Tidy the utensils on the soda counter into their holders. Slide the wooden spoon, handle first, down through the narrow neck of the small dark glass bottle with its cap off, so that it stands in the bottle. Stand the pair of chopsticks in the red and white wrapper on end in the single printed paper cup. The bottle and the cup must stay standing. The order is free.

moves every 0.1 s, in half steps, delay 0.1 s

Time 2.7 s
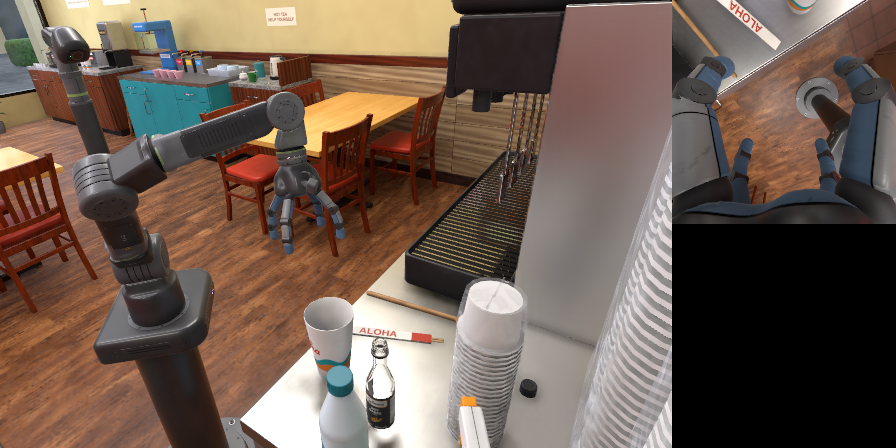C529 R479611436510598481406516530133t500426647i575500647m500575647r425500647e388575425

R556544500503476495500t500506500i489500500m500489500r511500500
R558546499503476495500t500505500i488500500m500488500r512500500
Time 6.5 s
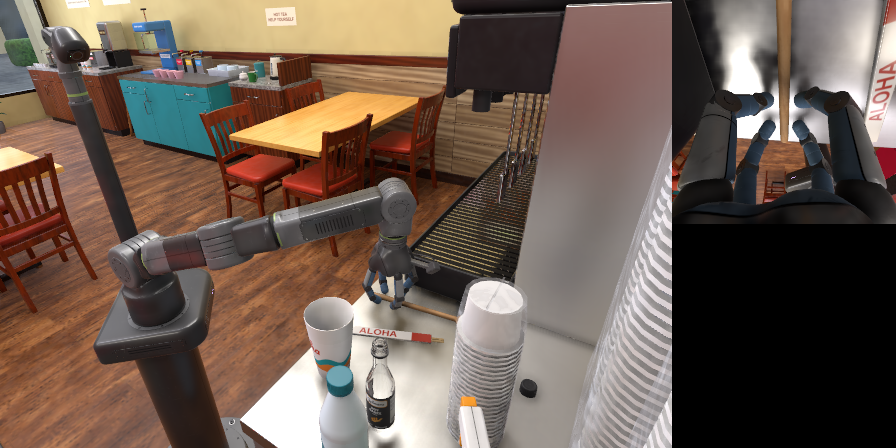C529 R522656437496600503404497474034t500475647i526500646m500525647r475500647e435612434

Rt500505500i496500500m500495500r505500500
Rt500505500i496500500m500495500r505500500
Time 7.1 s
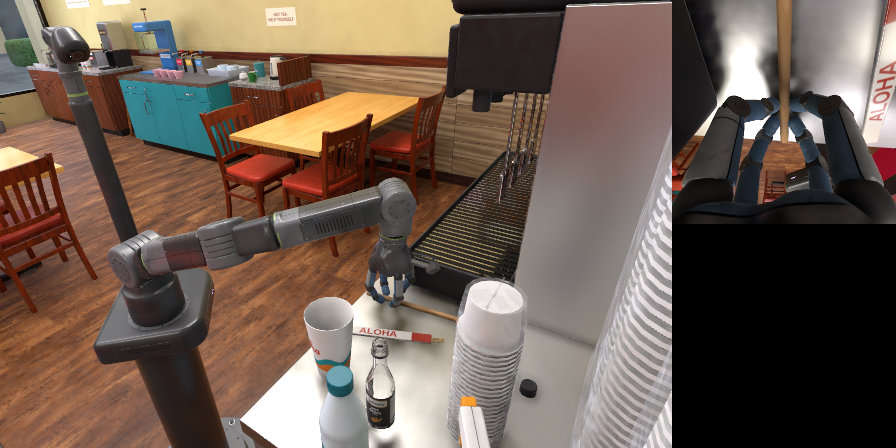C529 R522656437496600503404497474019t500483647i519500647m500518647r483500647e435612434

Rt500503498i496500498m499495497r504500498
Rt500508496i490500495m499488494r511501494
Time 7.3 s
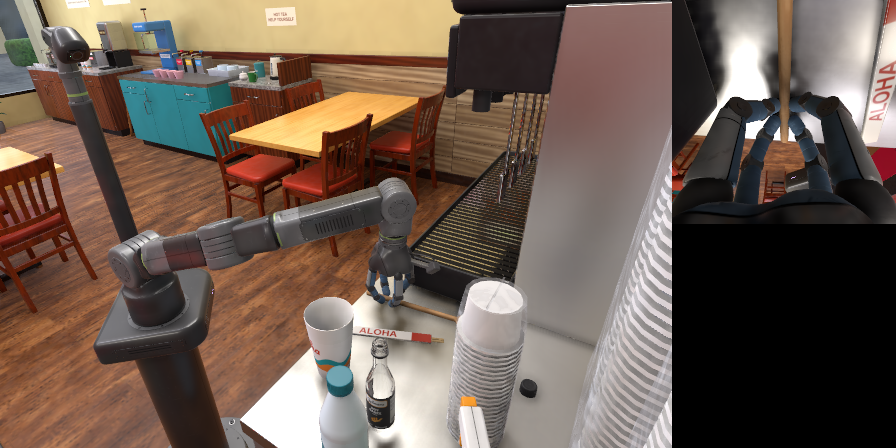C529 R522656437496600503404497473019t500483647i519500647m501518647r484500647e435612434

Rt500513494i484499491m499482491r517501490
R500502500t500513494i484498491m499482491r517501490
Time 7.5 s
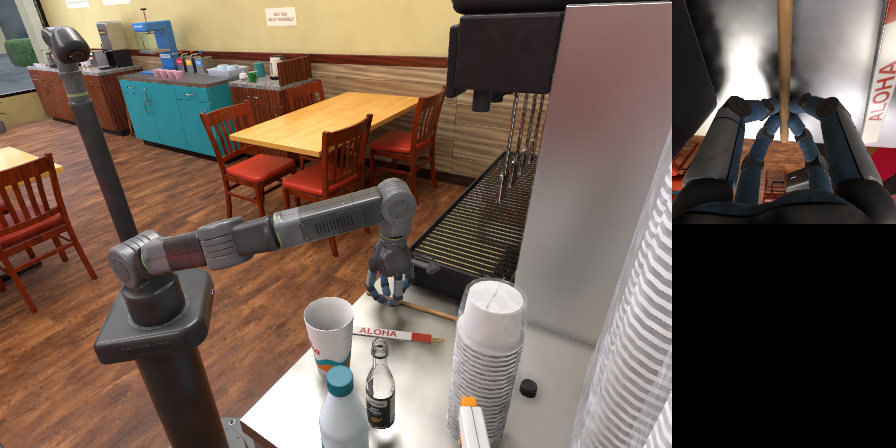C529 R522656437496600503404496474014t500485646i516502645m501515645r486499646e435612434

Rt500511494i487496493m497485492r513503492
Ri488495494m495486492r511504494
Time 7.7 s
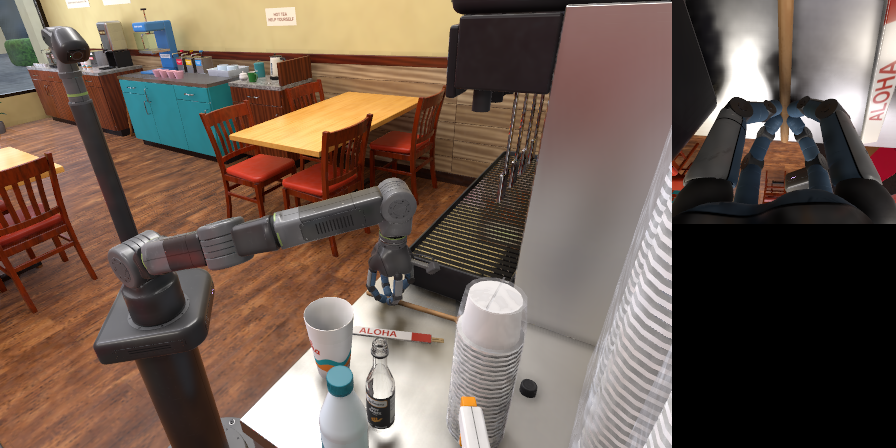C529 R522656437495600503404496473011t500486645i514503644m503513645r489498644e435612434

Ri488494494r511505494
hold
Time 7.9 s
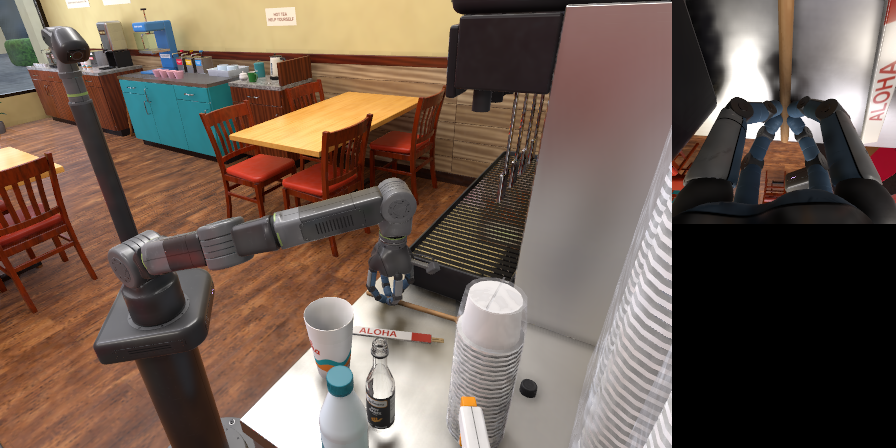C529 R522656437496600503404496473010t500487645i514503644m503513645r489497644e435612434

hold
R496500501i488492494m494486492r511506494
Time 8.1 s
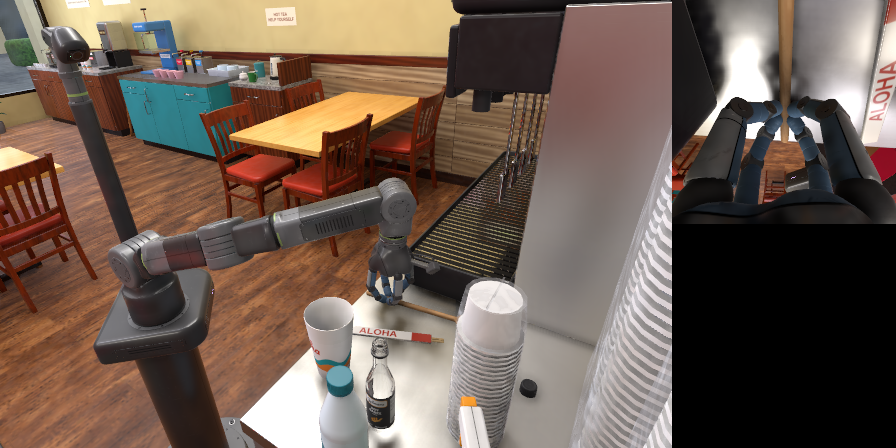C529 R522656437496600503404496473010t500487645i514503644m503513645r489497644e435612434

R491496505
R471496515e471474465
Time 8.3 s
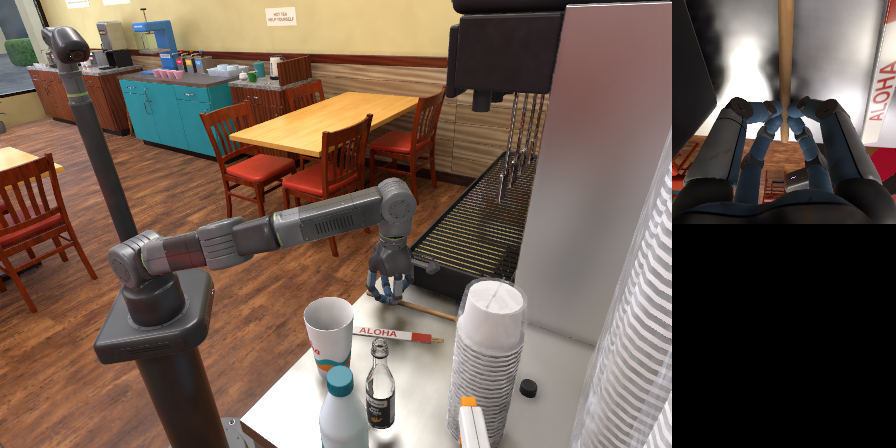C529 R522656437496600503404496473010t500487645i514503644m503513645r489497644e435612434

R452496527i488491493m493486492r511508494
R432496538
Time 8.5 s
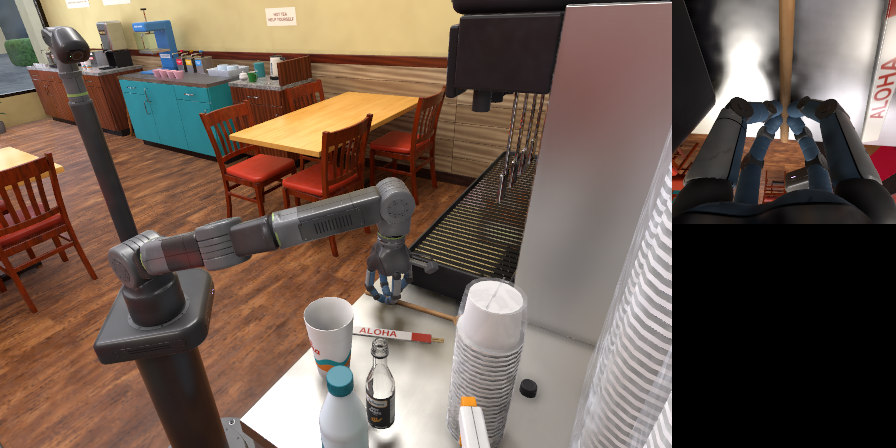C529 R519655439496600503404496473010t500487645i513503644m503513645r489497644e431609429

R422498545i488490493m492486492
R417500549
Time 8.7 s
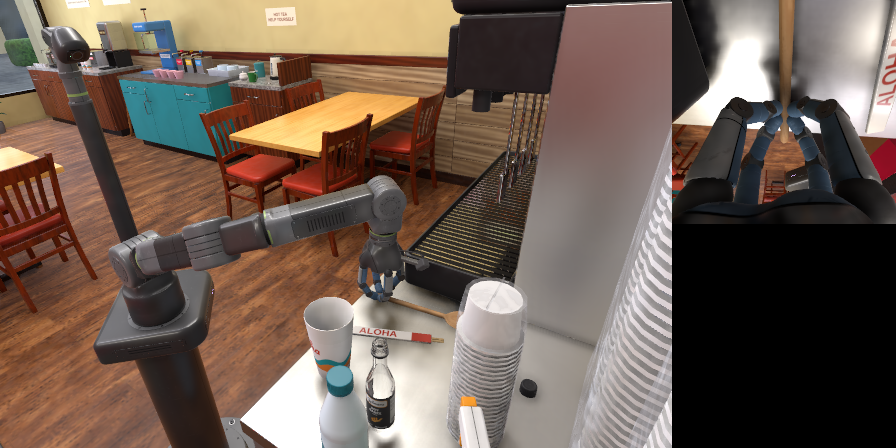C529 R514655442496600503404497473010t500487645i513503644m503513645r489497644e425606424

R416500547i488489493m491486492r511509494
R418500546
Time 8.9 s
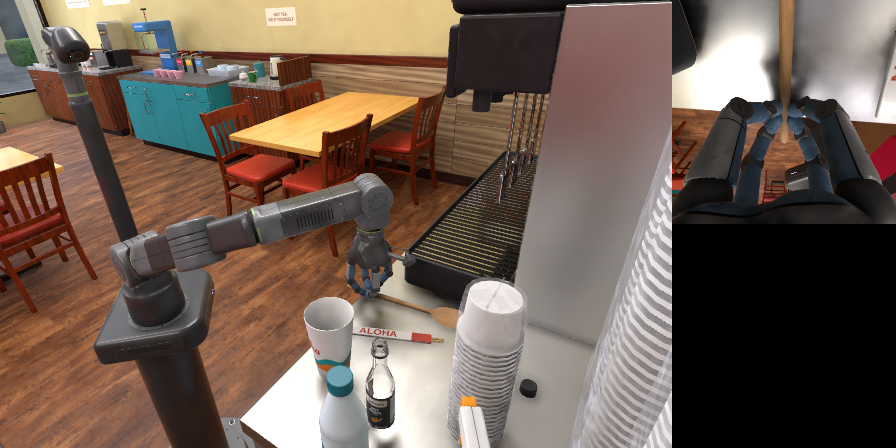C529 R507655446496600503404497474010t500487645i513503644m503513645r489497644e420603419

R424500544i488488493r511510494
R438502536
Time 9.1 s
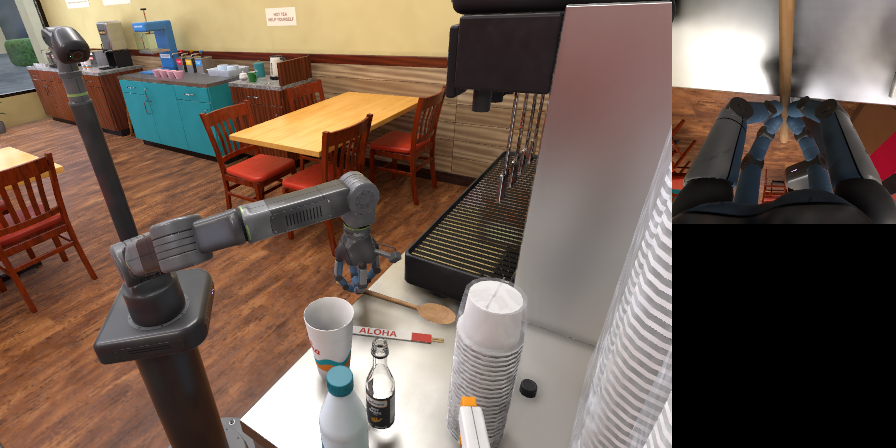C529 R502655448496600503404497474010t500487645i513503644m503513645r489497644e418601418

R457504524
R477502513t501511494m490486492r511511493
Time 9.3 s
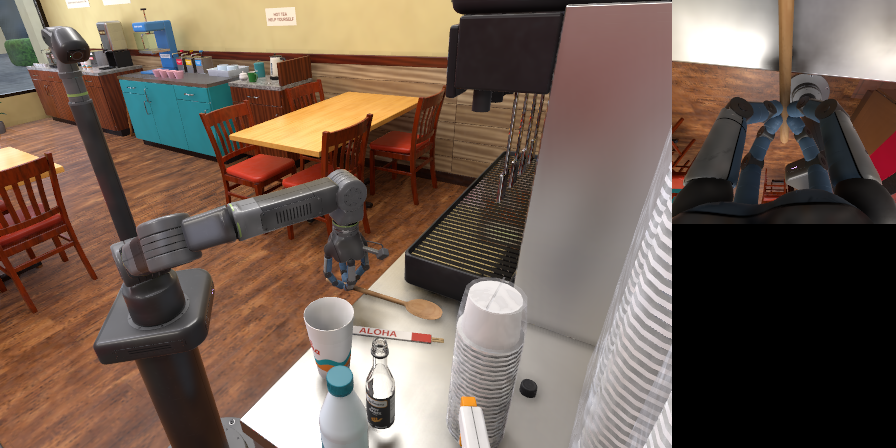C529 R495655452496600503404497474010t500487645i513502644m503513645r489498644e412599415

hold
hold
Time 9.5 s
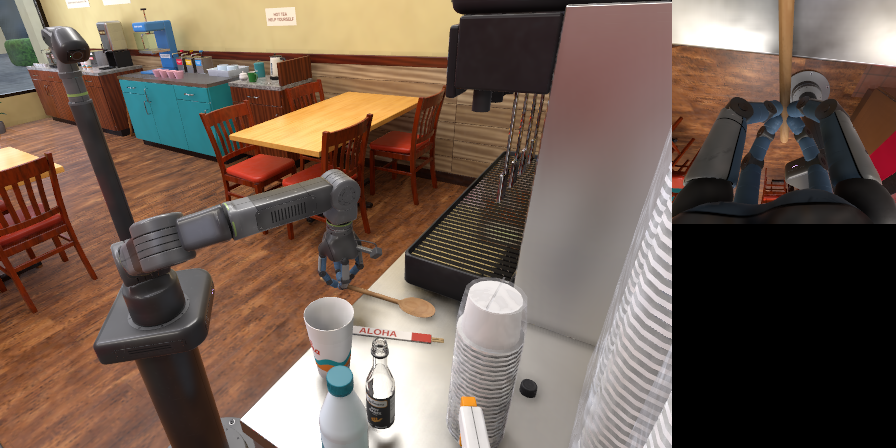C529 R493656453496600503404497473010t500487645i513502644m503513645r489498644e412598415

hold
hold
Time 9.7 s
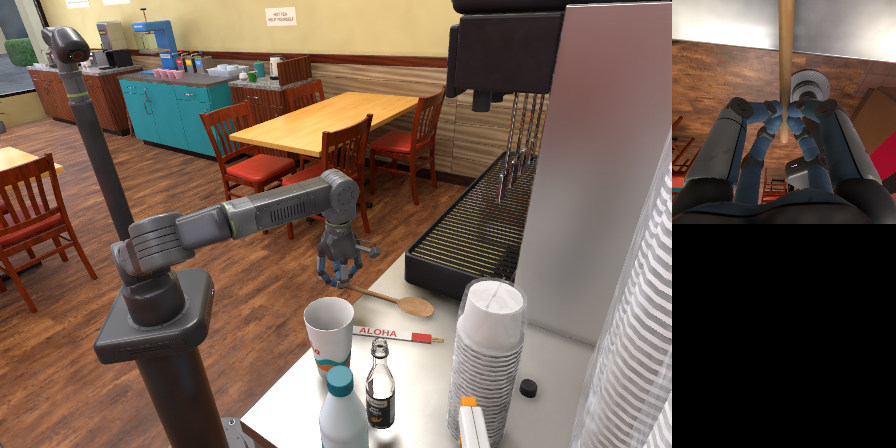C529 R493655454496600503404497473010t500487645i513503644m503513645r489498644e412598415

Rt500505497i494497497m497493496r506503497
Rt500499500i499500500m500499500r501500500
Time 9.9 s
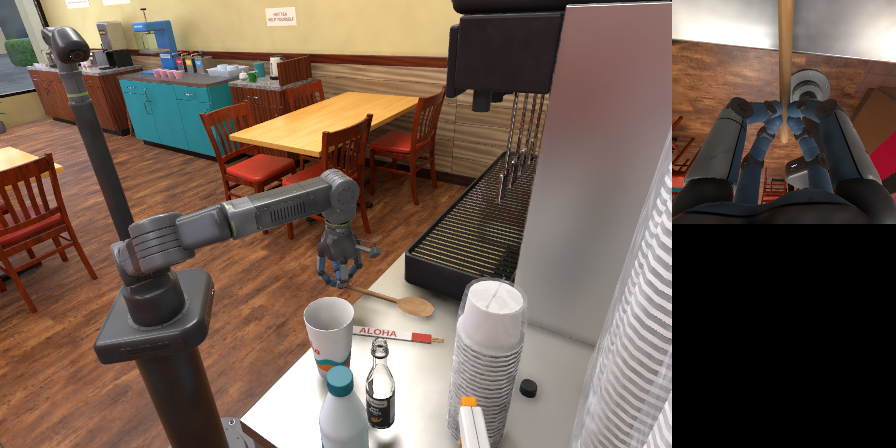C529 R493655454496600503404497473010t500487645i513503644m503513645r489498644e412598415

Ri501500500m500501500r499500500
Rt500499500i502500500m500502500r498500500
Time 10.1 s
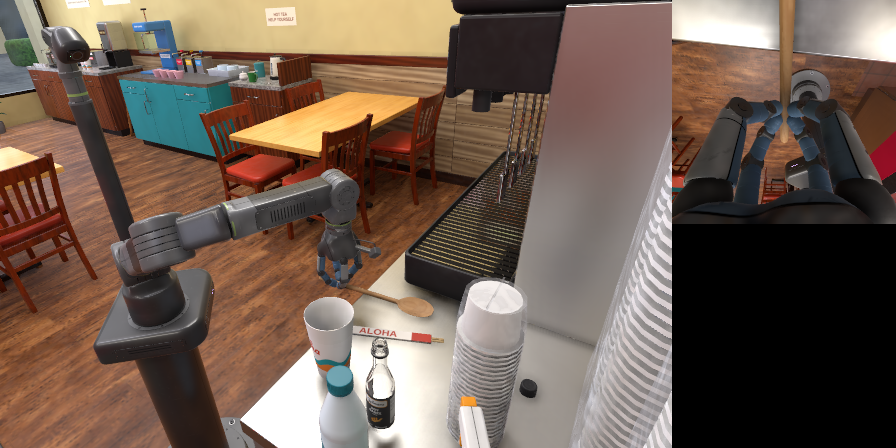C529 R493655454496600503404497473012t500486645i514503645m503513645r489497645e412598415

Rt500498500i503500500m500503500r497500500
Rt500497500i504500500m500504500r496500500
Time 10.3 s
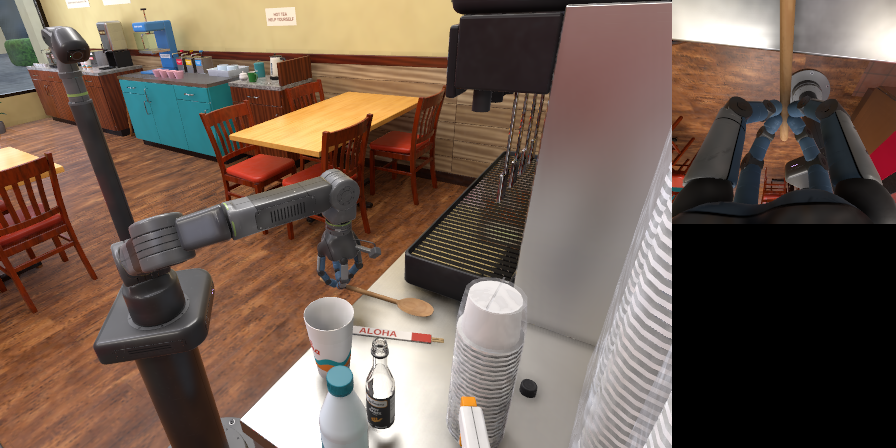C529 R493655454496600503404497473013t500486645i515503644m503514645r488497644e412598415

Rt500490501i510499501m499510501r489501501
Rt500490501i510498501m498510501r488502501
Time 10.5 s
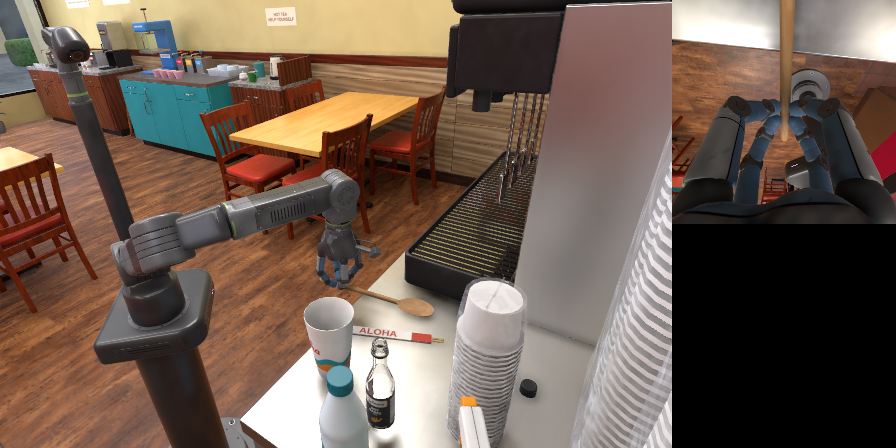C529 R493655454496600503404497473017t500484645i517503645m503517645r486497644e412598415

Rt500492501i508498502r489502502
Rt500496501m498505501
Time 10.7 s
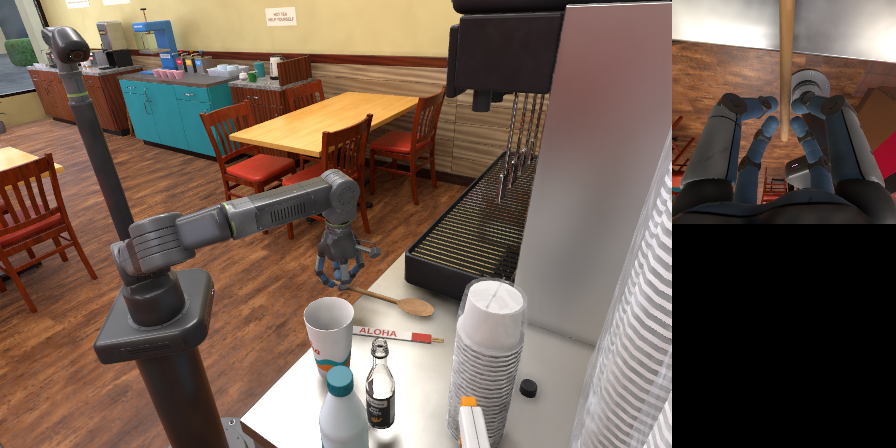C529 R493655454496600503404497473031t500476646i524502645m502523646r478499645e412598415

Ri502499501
Rt500499500
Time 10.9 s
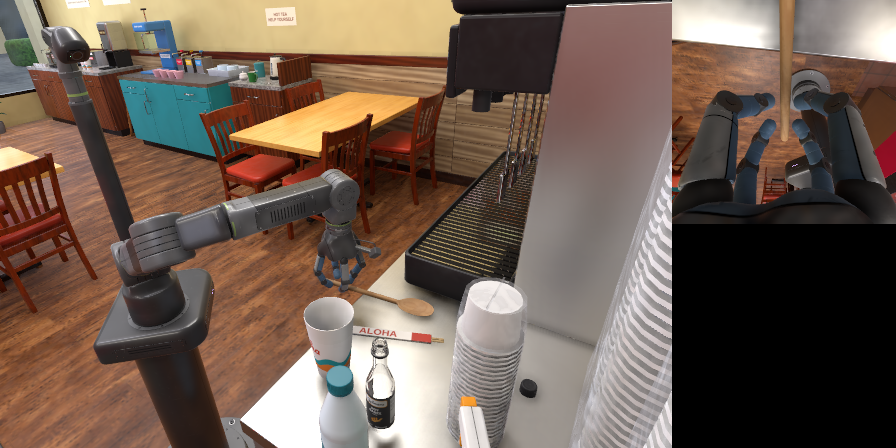C529 R493655454496600503404497473036t500474647i526501646m501526646r474499646e412598415

R501498498t500499500i501499500
R503494497r499501500
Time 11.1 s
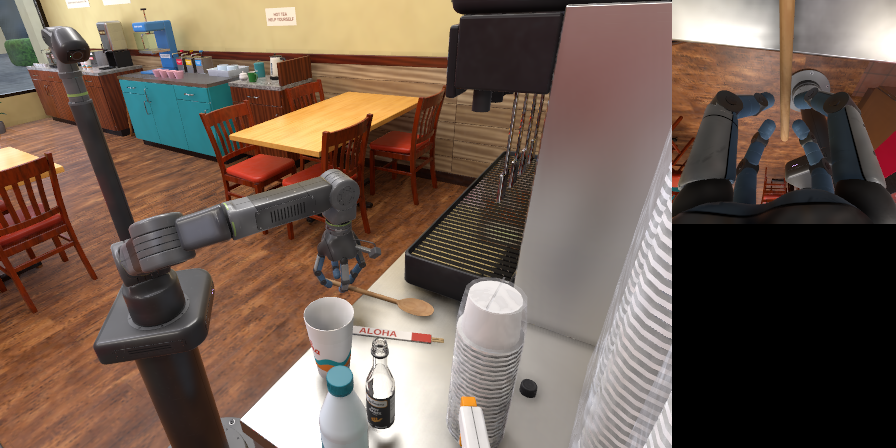C529 R493655454496600503404497473037t500474647i526501646m500526646r474499646e412598415

R519490488
R543492476
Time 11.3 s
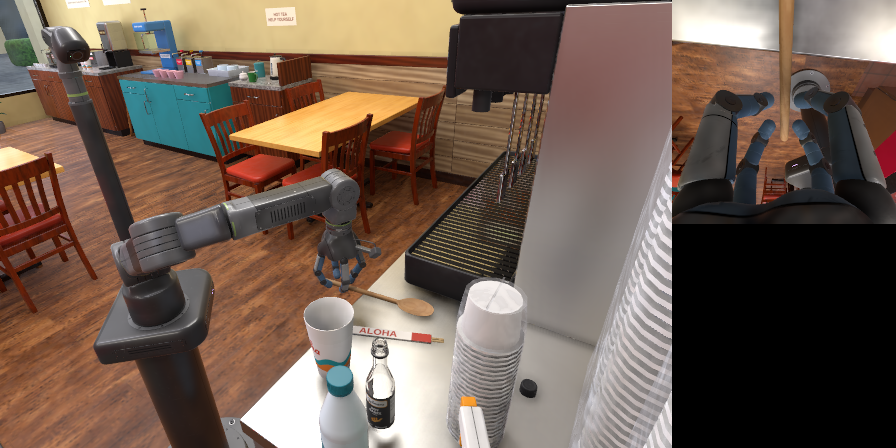C529 R493655453496600503404497474037t500473647i527500646m500526646r474500646e412598415

R567496461498500501500
R582498452
